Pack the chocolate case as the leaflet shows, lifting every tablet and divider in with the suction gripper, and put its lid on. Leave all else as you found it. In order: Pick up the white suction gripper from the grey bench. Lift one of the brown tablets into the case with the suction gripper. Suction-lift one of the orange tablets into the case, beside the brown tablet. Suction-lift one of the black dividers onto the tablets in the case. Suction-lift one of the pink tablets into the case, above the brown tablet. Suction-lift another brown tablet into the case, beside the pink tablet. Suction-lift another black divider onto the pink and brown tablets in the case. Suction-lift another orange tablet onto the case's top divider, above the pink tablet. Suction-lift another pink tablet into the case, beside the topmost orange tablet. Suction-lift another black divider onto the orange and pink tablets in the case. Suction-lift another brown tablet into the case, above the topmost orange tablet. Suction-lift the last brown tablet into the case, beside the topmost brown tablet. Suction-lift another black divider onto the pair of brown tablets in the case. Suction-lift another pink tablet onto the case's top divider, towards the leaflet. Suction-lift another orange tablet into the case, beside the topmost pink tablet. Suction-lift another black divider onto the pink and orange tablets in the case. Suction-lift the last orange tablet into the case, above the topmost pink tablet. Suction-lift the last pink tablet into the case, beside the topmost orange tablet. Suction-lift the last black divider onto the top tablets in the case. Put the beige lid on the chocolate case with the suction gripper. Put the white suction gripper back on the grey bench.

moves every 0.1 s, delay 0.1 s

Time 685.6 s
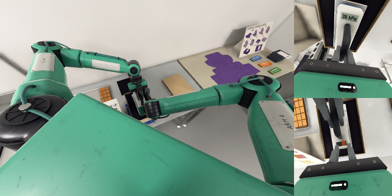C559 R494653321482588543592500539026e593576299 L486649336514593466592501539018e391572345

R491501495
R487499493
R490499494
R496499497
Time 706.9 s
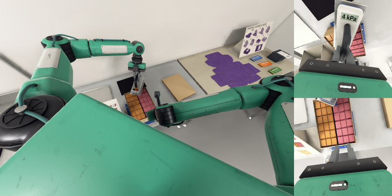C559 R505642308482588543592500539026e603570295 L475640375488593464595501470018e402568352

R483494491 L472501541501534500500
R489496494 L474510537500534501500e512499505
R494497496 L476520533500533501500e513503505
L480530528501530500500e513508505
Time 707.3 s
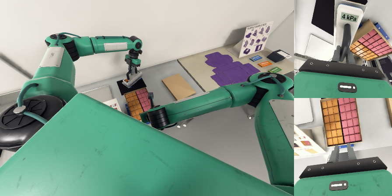C559 R499640306482588543592500540026e597570298 L462644392472592474569500427018e406568354

L484535523501525500500
L489528515501517500500
L494517507500509500500
L498507502
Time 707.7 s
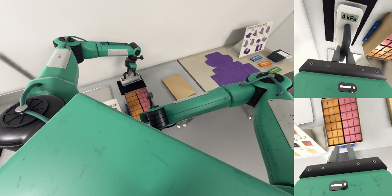C559 R498640305482588543592500540026e597570298 L455657401465592484542500409018e408572354

L501500499501501500500
hold
hold
L500502498
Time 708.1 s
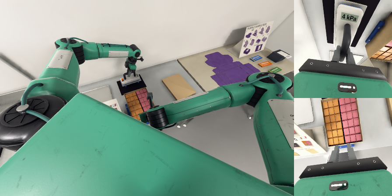C559 R498640305481588543592500540026e597570298 L455658402465593485541500409018e409572354

L501508498500499500500
L501514498
L501516499
L501512498
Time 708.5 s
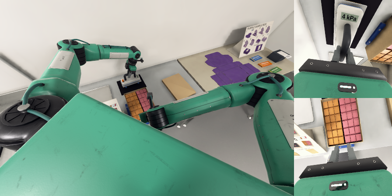C559 R498640305482588543592500540026e597570298 L455664402465592484541500409018e410576354

L501505498
L500502498
L500499498
L500489498
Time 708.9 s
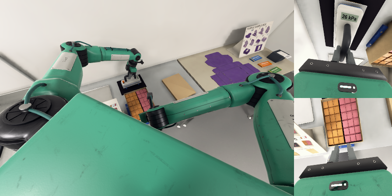C559 R498640306482588543592500540026e597570299 L455665403465592484541500409018e411576355

L500475498e496488501
L500459499e493481501
L501451497500499500500e492479500
L504453494500497500500
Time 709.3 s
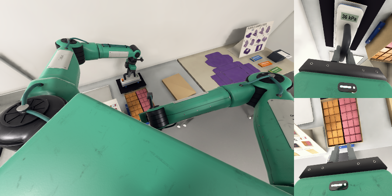C559 R498640305482588543592500540026e597570298 L455654402465593484542500409018e407569354

L508460489500493500500
L514473480500485501500
L520485470500477501500
L526493462500472500500
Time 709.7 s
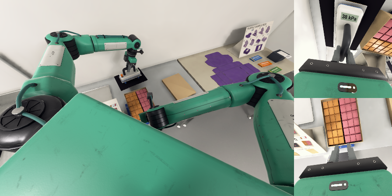C559 R498640305482588543592500540026e597570298 L460640396468592479557500418018e405566354

L527496457500469500500e497504498
L526497455500467500500e494503497
L524497454500467500500e490503495
L520498452500467500500e486503493
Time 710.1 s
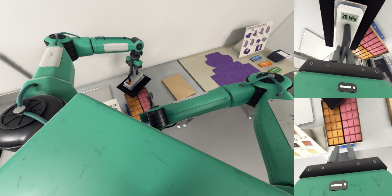C559 R498640305481588543592500540026e597570298 L471640378481593467588501453018e401567352

L517497452500467500500
L514498450500466500500
L511497450500467499500
L508497453500469499500
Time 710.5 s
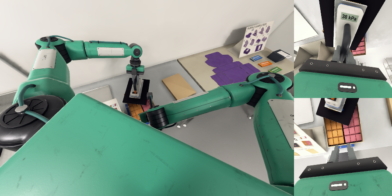C559 R498640305481588543592500540026e597570298 L478640358499593463600501501018e392568346

L507498457500472500500
L505498469500480500500
L503498480499488500500
L502498491
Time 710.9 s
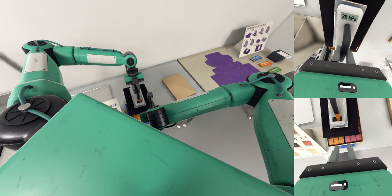C559 R498640306481588543592500540026e597570299 L481640343513593466593500536018e385569342

L501498496500499500500
hold
hold
R502499498 L507498494501500502500
